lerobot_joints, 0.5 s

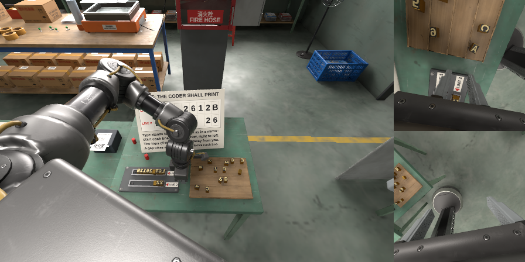R joints -35 145 34 124 -53 27 165, 441 -318 395, 0 0 -100, 0 -100 0, 110. L joints 77 34 -117 118 -64 -25 -74, 377 234 68, 0 0 -100, -90 -43 0, 33. Torso joints 912. Base. Head 28 50. Camera 119 35 744, 57 30 -77, 47 -88 0
{"right_j1.pos": -34.6, "right_j2.pos": 144.8, "right_j3.pos": 34.0, "right_j4.pos": 123.6, "right_j5.pos": -52.6, "right_j6.pos": 26.5, "right_j7.pos": 165.3, "right_grip.pos": 100, "left_j1.pos": 77.4, "left_j2.pos": 33.9, "left_j3.pos": -116.6, "left_j4.pos": 117.9, "left_j5.pos": -64.1, "left_j6.pos": -24.5, "left_j7.pos": -73.7, "left_grip.pos": 30, "t1.pos": 912.0, "forward.pos": 0.0, "left.pos": 0.0, "turn_left.pos": 0.0, "pan.pos": 27.9, "tilt.pos": 49.9}

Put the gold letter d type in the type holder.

{"right_j1.pos": -34.5, "right_j2.pos": 144.8, "right_j3.pos": 34.0, "right_j4.pos": 123.7, "right_j5.pos": -52.6, "right_j6.pos": 26.5, "right_j7.pos": 165.4, "right_grip.pos": 100, "left_j1.pos": 76.9, "left_j2.pos": 14.3, "left_j3.pos": -111.8, "left_j4.pos": 96.2, "left_j5.pos": -66.4, "left_j6.pos": -15.1, "left_j7.pos": -74.3, "left_grip.pos": 30, "t1.pos": 911.9, "forward.pos": 0.0, "left.pos": 0.0, "turn_left.pos": 0.0, "pan.pos": 27.8, "tilt.pos": 49.9}
